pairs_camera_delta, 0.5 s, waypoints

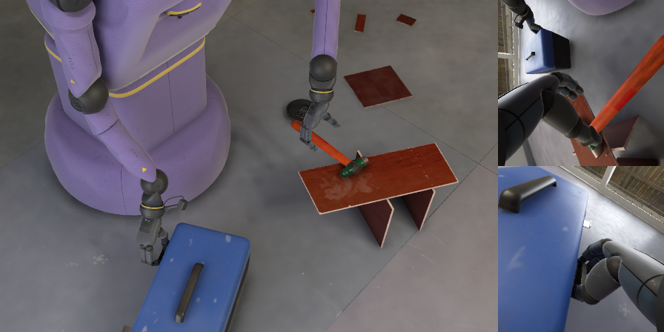R -233 234 1753, 25 68 69, -50 70 -51, 30, tips 15 18 104, 26 64 106, 7 64 106. L 210 -85 1849, 53 66 53, 74 -67 9, 75, tips 17 5 106, 26 -85 107, 7 -85 107. Camera 1622, 2 -64 -76

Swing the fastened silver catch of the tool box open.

R: position x=-16 y=-1 z=+5 rotation rx=+0.0 ry=+0.3 rz=+0.4 grip=-1 thumb thumb_x=+0 thumb_y=+3 thumb_z=-1 index index_x=+0 index_y=+0 index_z=+0 middle middle_x=+0 middle_y=+0 middle_z=+0 | L: position x=+0 y=+0 z=+0 rotation rx=-0.1 ry=+0.2 rz=-0.1 thumb thumb_x=+0 thumb_y=+0 thumb_z=+0 index index_x=+0 index_y=+1 index_z=+0 middle middle_x=+0 middle_y=+0 middle_z=+0
